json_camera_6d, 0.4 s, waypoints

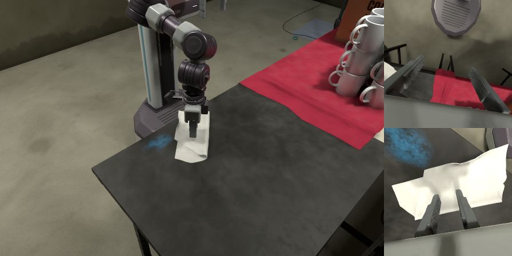R 5 13 939, 0 72 69, 9 -69 72, 35. L 85 -476 1137, 0 72 69, 75 -46 48, 104. Camera 1407, 0 -73 -69
{"right": {"position": [0.005, 0.013, 0.939], "rotation": [-0.996, -0.061, 0.063, 0.088, -0.686, 0.722], "gripper": 0.035}, "left": {"position": [0.085, -0.476, 1.137], "rotation": [-0.666, -0.515, 0.540, 0.746, -0.458, 0.483], "gripper": 0.104}}

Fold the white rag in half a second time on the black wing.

{"right": {"position": [0.003, 0.023, 0.950], "rotation": [-0.996, -0.059, 0.064, 0.087, -0.686, 0.722], "gripper": 0.024}, "left": {"position": [0.085, -0.476, 1.138], "rotation": [-0.666, -0.515, 0.540, 0.746, -0.458, 0.483], "gripper": 0.104}}
